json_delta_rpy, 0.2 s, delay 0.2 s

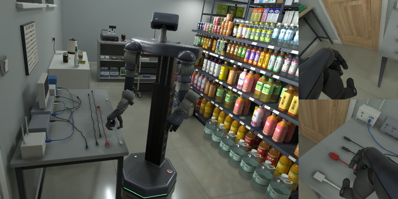R 488 -46 56, 20 29 -94, 82 -57 0, 15, tips 17 26 107, 17 69 108, 6 44 74, -10 41 66, -21 40 59. L 443 269 153, 1 -34 -94, -100 -1 -1, 12, tips 18 -28 107, 17 -67 108, 6 -43 74, -10 -40 66, -21 -39 60. Base. Camera 1456 631 752, -84 -40 -37, -47 88 10

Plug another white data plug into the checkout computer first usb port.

{"right": {"position": {"x": 0.2, "y": 4.2, "z": -2.1}, "rotation": {"roll": -0.3, "pitch": 0.1, "yaw": -0.7}}, "left": {"position": {"x": 0.2, "y": 0.4, "z": -0.2}}}
